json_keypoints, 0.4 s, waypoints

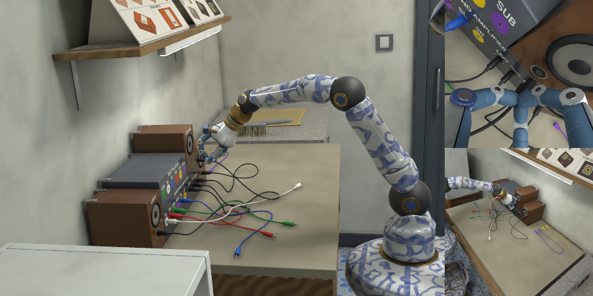R 694 -77 141, 63 8 -77, 38 -90 22, 0, tips 0 -9 133, 6 3 130, -6 6 134. Base. Camera 58 1396 687, 35 -89 -30, -94 -34 -8
{"arm": {"points": [617.6, -87.3, 233.4, 689.7, -68.3, 138.8, 697.5, -86.6, 143.3], "thumb": [0.0, -9.1, 133.3], "index": [6.1, 2.6, 130.4], "middle": [-6.1, 6.4, 134.4]}, "base": [0.0, 0.0, 0.000]}

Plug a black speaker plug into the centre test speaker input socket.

{"arm": {"points": [632.4, -85.8, 233.4, 698.9, -69.0, 134.4, 706.5, -87.0, 138.5], "thumb": [0.0, -0.7, 127.6], "index": [-0.5, -0.1, 125.7], "middle": [4.4, -2.7, 124.8]}, "base": [0.0, 0.3, 0.000]}
